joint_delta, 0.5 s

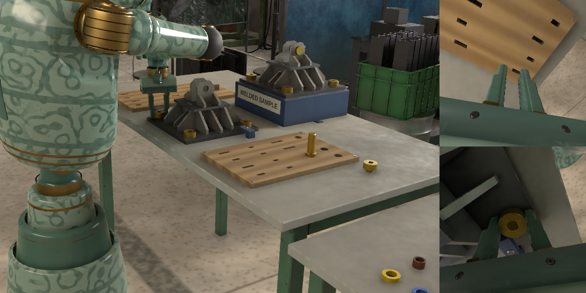R joints 87 -8 -102 86 108 -96 51, 368 109 847, 0 -2 -100, -96 27 0, 35. L joints 68 69 -52 114 131 -130 14, 430 362 985, 0 1 -100, -96 -27 0, 18. Torso joints 305. Base. Camera -393 -1426 1376, 51 79 -35, 84 -54 2

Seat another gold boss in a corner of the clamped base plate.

R499505500505496503499490 B500500500
